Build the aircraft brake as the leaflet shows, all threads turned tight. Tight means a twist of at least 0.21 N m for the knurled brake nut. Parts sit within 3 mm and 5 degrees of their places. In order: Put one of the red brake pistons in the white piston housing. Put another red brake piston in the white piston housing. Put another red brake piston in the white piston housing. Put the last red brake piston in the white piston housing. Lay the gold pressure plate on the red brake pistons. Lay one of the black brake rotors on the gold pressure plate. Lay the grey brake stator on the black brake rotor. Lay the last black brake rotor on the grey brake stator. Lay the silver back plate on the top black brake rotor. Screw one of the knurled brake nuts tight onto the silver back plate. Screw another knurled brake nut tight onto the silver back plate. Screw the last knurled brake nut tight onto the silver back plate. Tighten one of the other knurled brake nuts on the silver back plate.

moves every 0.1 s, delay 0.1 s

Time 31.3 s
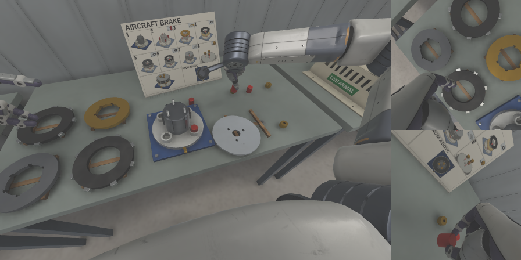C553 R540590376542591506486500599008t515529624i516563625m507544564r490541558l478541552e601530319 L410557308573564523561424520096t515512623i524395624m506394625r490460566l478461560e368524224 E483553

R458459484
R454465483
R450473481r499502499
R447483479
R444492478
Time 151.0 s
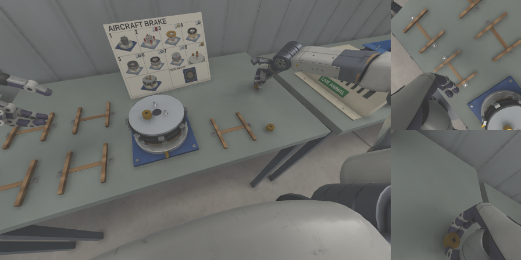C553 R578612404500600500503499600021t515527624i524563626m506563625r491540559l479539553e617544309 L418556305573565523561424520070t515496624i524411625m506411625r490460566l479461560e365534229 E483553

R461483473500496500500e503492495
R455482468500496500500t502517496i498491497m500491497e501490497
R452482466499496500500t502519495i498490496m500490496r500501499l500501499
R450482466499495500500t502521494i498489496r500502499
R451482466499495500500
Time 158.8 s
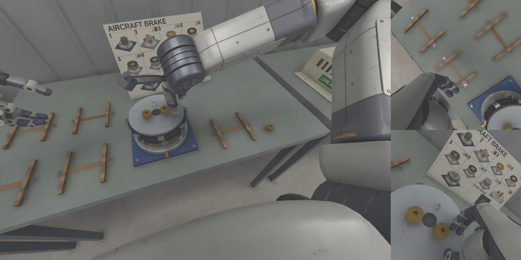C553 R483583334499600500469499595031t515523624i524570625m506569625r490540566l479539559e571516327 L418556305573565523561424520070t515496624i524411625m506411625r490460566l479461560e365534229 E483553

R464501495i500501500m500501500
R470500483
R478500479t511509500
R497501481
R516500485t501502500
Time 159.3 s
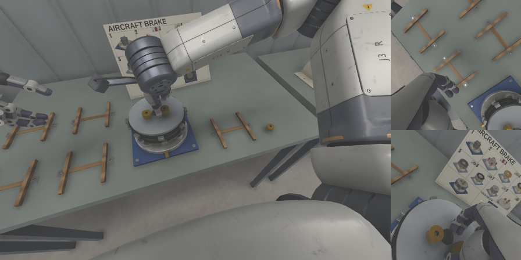C553 R470584331500600500469500595034t515522624i523570625m506571625r490540566l479539559e557514328 L418556305573565523561424520070t515496624i524411625m506411625r490460566l479461560e366534229 E483553

R531499495t499500500
R536499505
R532501515t499499500m499491498
R523502520m499491498
R503501519i499492499m500498500
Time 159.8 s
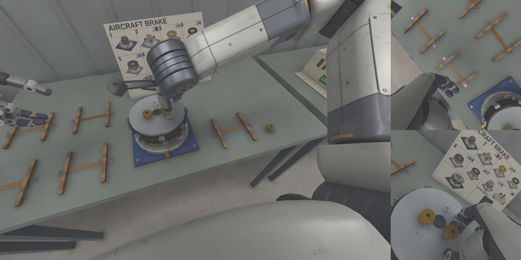C553 R482583330499600501469499595036t516523624i525577626m506572625r490540566l479539559e569515327 L418556305573564523561423520070t515496624i524411625m506411625r490460566l479461560e366534229 E483553

R484500515i500498500m500501500
R469500505
R464500495i500501500
R469500484i500501500e464493500
R479500479t510509500
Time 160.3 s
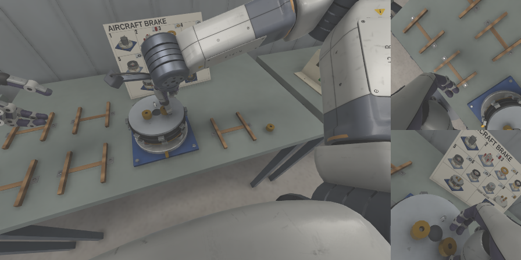C553 R475584335500600500469500595040t506515624i524570625m506571625r490540566l479539559e562516328 L418556305573565523561424520070t515496624i524411625m506411625r490460566l479461560e365534229 E483553

R498501480t505507500
R516500485t501502500
R531500496t499500500
R536500506
R532501515m498492499
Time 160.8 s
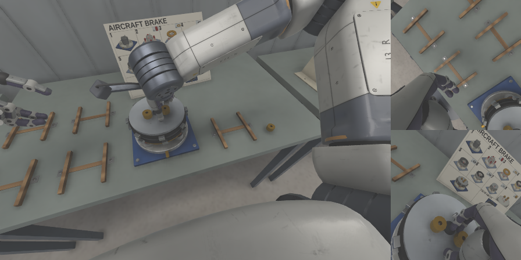C553 R475583328499600501469499595036t516524624i524571625m508578626r490540566l479539559e561514327 L418556305573564523561423520070t515496624i524411625m506411625r490460566l479461560e366534229 E483553

R522501519m499492498
R503501519i498493499m500498500
R484500515i499498500
R469501505
R464500495m500501500
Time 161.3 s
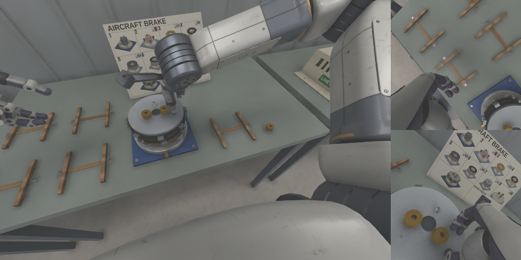C553 R481584336500600500469499595032t515523624i523570625m506570625r490540566l479539559e569516328 L418556305573565523561424520070t515496624i524411625m506411625r490460566l479461560e365534229 E483553

R470500484e464493501
R479500479t511509500
R497501480t506507500i501501500
R516500485t501502500
R531499496t499500500
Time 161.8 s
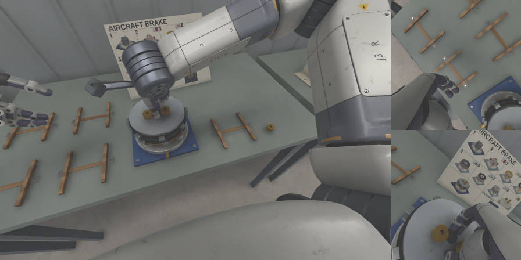C553 R471584329500600501469500595032t516523624i523570625m506571625r490540566l479539559e557514328 L418557305573564523561424520070t515496624i524411625m506411625r490460566l479461560e366534229 E483553

R536499506
R532501515t499499500m499492498
R522502519i498494499m499492498
R502501519i498493499m500498500
R484500516i499498500
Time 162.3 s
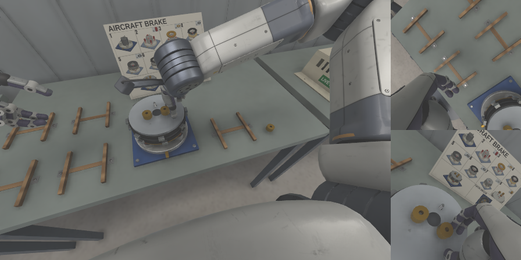C553 R483584332499600501469499595033t515523624i524572625m506571625r490540566l479539559e571516327 L418556305573564523561424520070t515496624i524411625m506411625r490460566l479461560e365534229 E483553

R469500505m500501501
R465500494i500501500e462494502
R472500484
R482500482t511509500
R492501487
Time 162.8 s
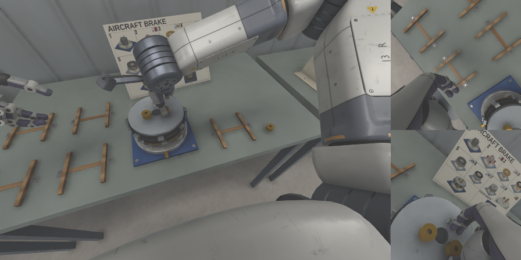C553 R472584333500600500469500595038t511517625i523571625m506571626r490540566l479539559e559515328 L418556305573565523561424520070t515496624i524411625m506411625r490460566l479461560e365534229 E483553

Rt501502500
hold
Rt499499500
hold
R503500497
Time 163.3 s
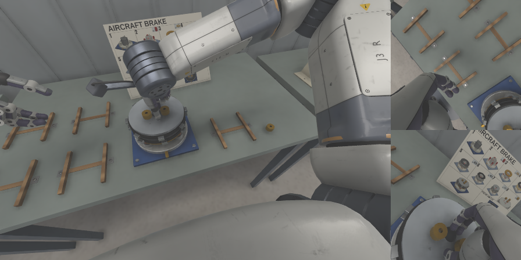C553 R471584330500600501469499595032t516523624i523571625m506571626r490540566l479539559e556514328 L418556305573565523561424520070t515496624i524411625m506411625r490460566l479461560e365534229 E483553

R510500491
R520500491
R530500499
R534501510
R529501518m499490497
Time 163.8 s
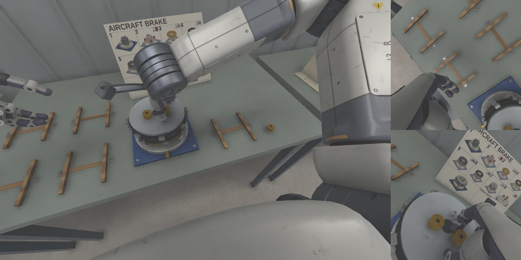C553 R477584328499600501469499595037t515523624i524572625m507579627r490540566l479539559e563514327 L418556305573564523561423520070t515496624i524411625m506411625r490460566l479461560e366534229 E483553

R514501520i498492499
R493500519m500499500
R475501511i500499500
R465501499m500501500
R467500488m500501500
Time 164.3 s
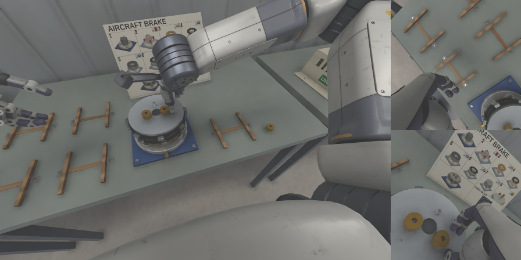C553 R480584336500600500469500595032t515523624i523570625m506570625r490540566l479539559e568517328 L418556305573565523561424520070t515496624i524411625m506411625r490460566l479461560e365534229 E483553

R473499480t509506500e466492499
R488500480t509510500
R507501482t502503500
R524500490
R535499501t498499500
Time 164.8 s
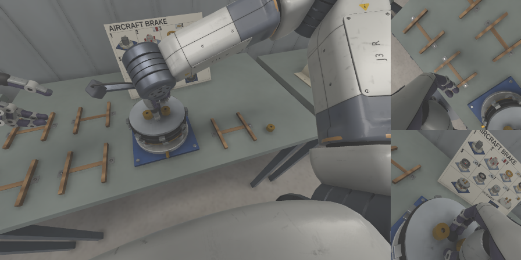C553 R472585328500600501469500595031t517524624i523570625m506571625r490540566l479539559e557514328 L418557305573564523561423520070t515496624i524411625m506411625r490460566l479461560e366534229 E483553

R535500511m499496499
R529501518m498490498
R513501519i498493499
R493500518m500499500
R475500510
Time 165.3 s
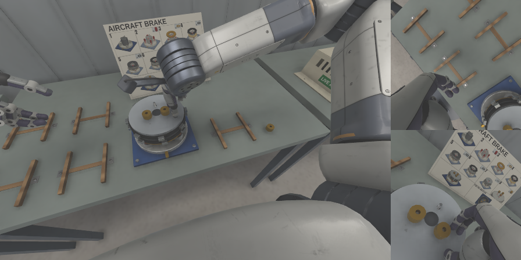C553 R483584334499600501469499595032t515523624i524571625m506570625r490540566l479539559e571516327 L418556305573565523561424520070t515496624i524411625m506411625r490460566l479461560e365534229 E483553

R465501500m501501500
R467500489m500501500
R473500480t509505500e467493499
R488500479t510510500
R507501482t503504500
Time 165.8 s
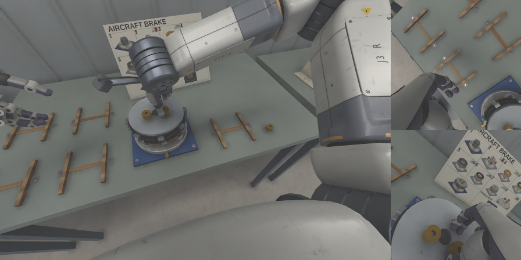C553 R471584332500600500469499595035t513520624i523570625m506571625r490540566l479539559e557516329 L418556305573565523561424520070t515496624i524411625m506411625r490460566l479461560e365534229 E483553

R524499490t500501500
R535499501
R529501510
R512501513t499499500m499490498
R497501511
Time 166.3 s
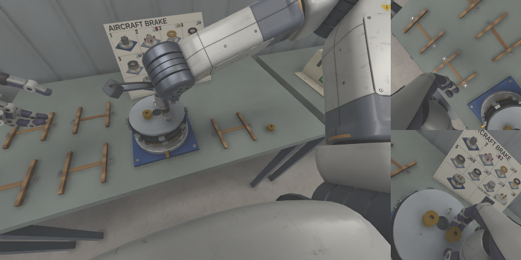C553 R480584329499600501469499595037t516523624i525577626m506574626r490540566l479539559e566515327 L418556305573564523561423520070t515496624i524411625m506411625r490460566l479461560e366534229 E483553

R489500505i499494500m500499500
R490501501i500498500m500501500
R495500499i501500500
hold
Ri500501500
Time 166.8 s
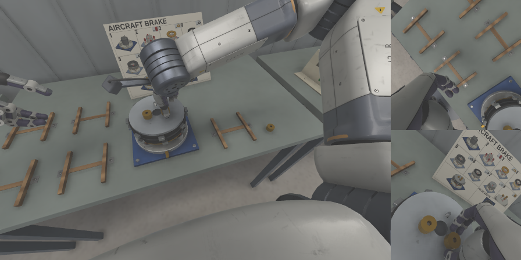C553 R477584332500600500469500595032t515523624i523570625m506571625r490540566l479539559e564515328 L418556305573564523561424520070t515496624i524411625m506411625r490460566l479461560e366534229 E483553

R500500500
Rt500505500i500496500m500495500
hold
Ri500496500m500495500
Rt500499500i500495500m500495500
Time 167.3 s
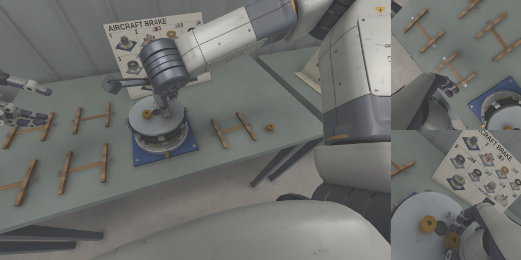C553 R477584332500600501469499595027t515525624i524568625m506567625r490540566l479539559e564515328 L418556305573564523561424520070t515496624i524411625m506411625r490460566l479461560e366534229 E483553

Rt500499500m500495500
Rt500501500i499500500m500499500
Rt501514497i499496499m500496498r500501499l500500499
Rt502526492i498491497m500491496r500500497l500500497
R500500500500501500500t503532488i498486495m499486494
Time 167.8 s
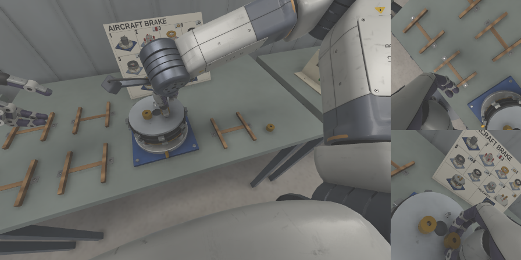C553 R477584332500600501469499595024t515526625i523565625m506565625r490540566l479540559e564515328 L418556305573564523561424520070t515496624i524411625m506411625r490460566l479461560e366534229 E483553

R500500501500507500500r500500497
R500500501500513500500t504530488i498485495m499485493r500500497l501501498
R500500500500516500500l501501498
R500500501500517500500t504527490i499486495m500487494r500500497l500501498
R500500501500516500500t503521493i499489497m500490496r500500497l500500498
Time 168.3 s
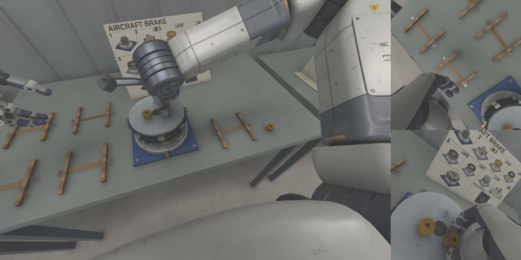C553 R477584332500600501483499598020t514528624i523564625m506564625r490540561l479540555e560515328 L418556305573564523561424520070t515496624i524411625m506411625r490460566l479461560e366534229 E483553

R499500501500517500500l500500498
R499500500500517500500t503525491i498488496m499489495r500501498l500500498e482494497
R500500500500517499500t504529490i498487496m499487495l500501498
R500500500500517499500t504531488i498486495m499486494r499501499
R500500500500516500500r499501499
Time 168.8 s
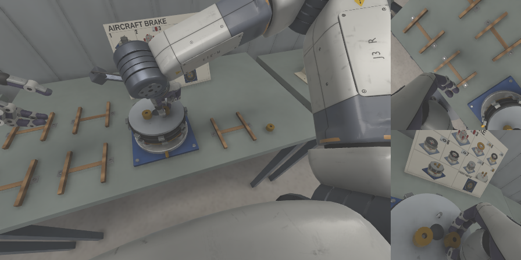C553 R477584332500600501511499599021t514528624i524564625m505564625r491541558l479541552e551512327 L418556305573565523561424520070t515496624i524411625m506411625r490460566l479461560e365534229 E483553

R500500501500516500500t504523493i498489497m500490496l500501499
R500500501500517500500r500501499
R500500500500517500500t505525491i497489496m501489495r500501499
R500500500500517500500t506527490i497488496m500488495r500502499
R500500500500516500500t506529489i497487495m500487494
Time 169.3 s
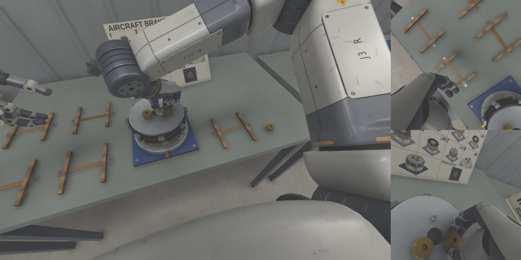C553 R477584332500600501538499592020t513528624i524563625m505564625r490542556l478542551e544512326 L418556305573565523561424520070t515496624i524411625m506411625r490460566l479461560e366534229 E483553

R500500500500516500500t507531488i498486495m500485493
R501500500500517500500
R501500500500517500500t508530488
R500500500500517500500
R500500500500517500500e488495495
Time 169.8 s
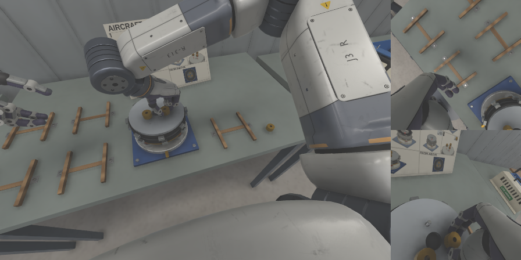C553 R477584332500600501562499578019t512528624i525562625m507564625r490543556l478542551e539513326 L418556305573565523561424520070t515496624i524411625m506411625r490460566l479461560e366534229 E483553

R500500500500517500500t510530488i496487495e488489491
R500499500500516500500
R501499500499513500500t512530488m498484493
R501500500499509500500
R501500500500506500500
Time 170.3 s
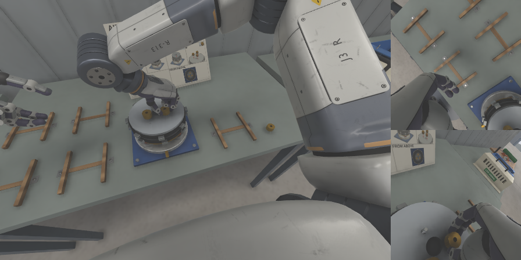C553 R477584332500600501580499559019t511529624i524562625m507564625r490543556l478542551e534511323 L418556305573564523561424520070t515496624i524411625m506411625r490460566l479461560e366534229 E483553

R501500499500506500500t513530488
R501500499500506500500
R501500500500506500500
R501500499500506500500t514530488
R501500499500506500500
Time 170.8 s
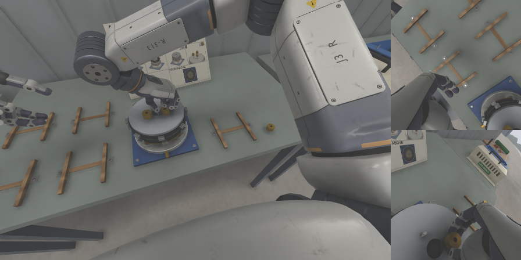C553 R477584332500600501586499551019t511529624i524562625m506564625r490543556l478542551e532512323 L418556305573564523561424520070t515496624i524411625m506411625r490460566l479461560e366534229 E483553

R501500499500507500500
R501500499500507500500
R501500499500506500500
R501500499500505500500
R501500499500504500500t514531487
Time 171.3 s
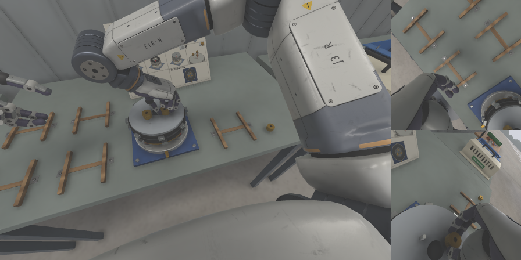C553 R477584332500600501590499543019t513529624i524562625m506564625r490543556l478542551e531512323 L418556305573564523561424520070t515496624i524411625m506411625r490460566l479461560e366534229 E483553

hold
hold
R501499499t511524492i498490497m499487495
R501497499t503508498i499496499m500496498e500495498
R501492499t499499500i500501500m500501500e500487493
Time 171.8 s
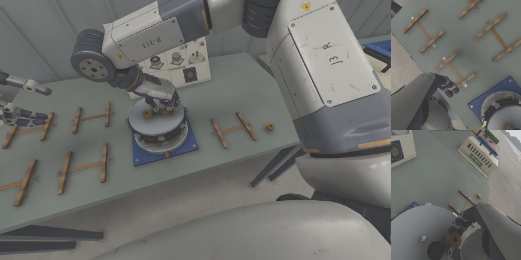C553 R477584332500600501591499540020t513529624i524562625m506565625r490543556l478542551e531513323 L418556305573564523561424520070t515496624i524411625m506411625r490460566l479461560e366534229 E483553

R503487499500500500500t500497500i500503500m500503500e501481489
R513482500500496501500t500496500i500505500m500505500e514479492
R525483501500490500500t501486500i500516500m500514500r500498504l500498503e530482497
R538488503500485500500t501488500i500514500r500499503l501497505e545485500
R546492504500481500500t502491500i499510500r500498507l501498506e552482495
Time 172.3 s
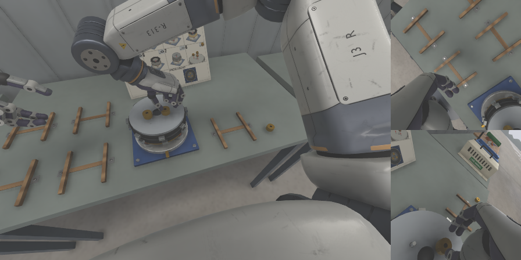C553 R481579332500600501589500545032t513522624i524569625m506571625r490543556l478542551e536505321 L418556305573564523561423520070t515496624i524411625m506411625r490460566l479461560e366534229 E483553

R550494504500480500500t501498500r500500504e557479490
R550494502500480500500r500499503l500500504e560484489
R550495502500480499500r500500502l500499502e563495490
R550496503500480499500r500500502l500500502e567503490
R550498504500480499500r500500502l500500501e569509487
